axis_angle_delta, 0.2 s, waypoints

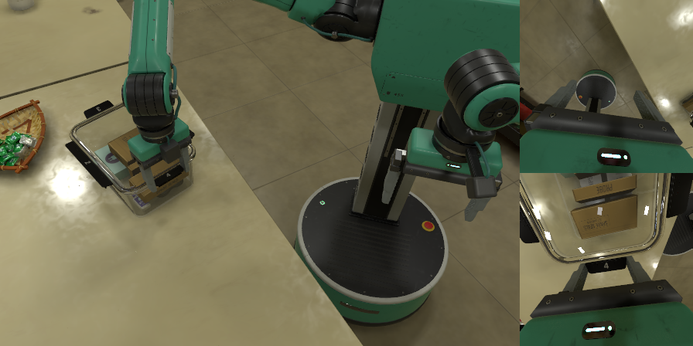R 500 -521 119, 1 3 -100, -85 53 1, 72. L 577 -42 293, 0 0 -100, 0 -100 0, 110. Camera 1029 -186 799, -65 -17 -75, -27 96 1

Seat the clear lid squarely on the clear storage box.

right position: 0.0 0.1 -1.1; rotation: -0.88 0.48 0.00 1.3; gripper: 6.3
left position: -0.1 0.0 0.0; rotation: -0.67 -0.70 -0.24 0.1
